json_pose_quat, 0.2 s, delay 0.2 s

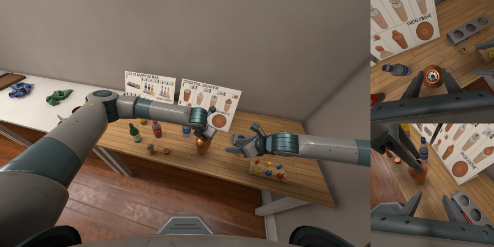R 490 -250 980, 47 33 -82, 57 -82 0, 70. L 561 -112 974, 34 -25 -91, -59 -81 0, 58. Base. Head 0 49. Camera 134 -3 1569, 66 0 -75, 0 -100 0
{"right": {"position": [0.490, -0.250, 0.980], "rotation": [0.090, -0.910, -0.286, -0.286], "gripper": 0.070}, "left": {"position": [0.561, -0.112, 0.974], "rotation": [0.065, 0.928, -0.304, 0.206], "gripper": 0.058}, "base": [0.000, 0.000, 0.000], "head": [0.000, 0.852]}

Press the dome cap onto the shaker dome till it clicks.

{"left": {"position": [0.558, -0.109, 0.985], "rotation": [0.065, 0.928, -0.304, 0.205]}}
